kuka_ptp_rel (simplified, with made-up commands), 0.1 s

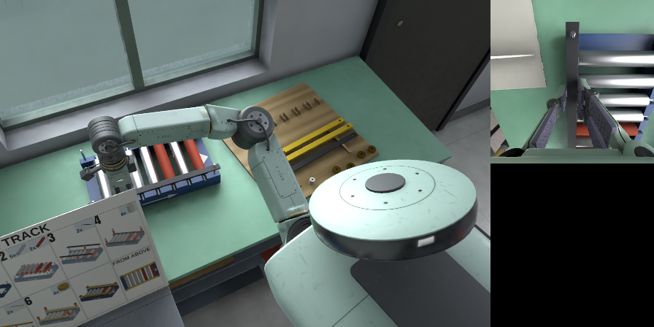R joints 18 112 -80 88 -68 100 -1, 678 265 93, 0 1 -100, 97 -25 0, 17. Torso joints 605. Base. Camera 34 403 1083, 44 -39 -81, -60 -79 5

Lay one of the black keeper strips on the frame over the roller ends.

PTP_REL {A1 0.09, A2 -0.47, A3 -0.43, A4 0.44, A5 -0.43, A6 -0.54, A7 0.09}
GRIP(9.2)
